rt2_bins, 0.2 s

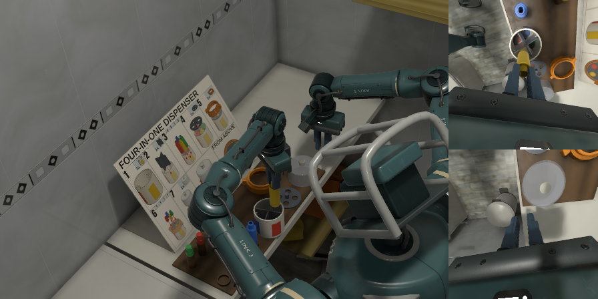R 519 -323 115, -1 0 -100, 92 39 -1, 16. L 468 -91 179, 1 -1 -100, 97 -23 1, 14. Base. Camera -467 706 1450, 60 -42 -68, -64 -76 -9

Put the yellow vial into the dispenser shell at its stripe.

0 128 128 128 128 128 128 219 129 127 124 128 130 128 229 128 128 128
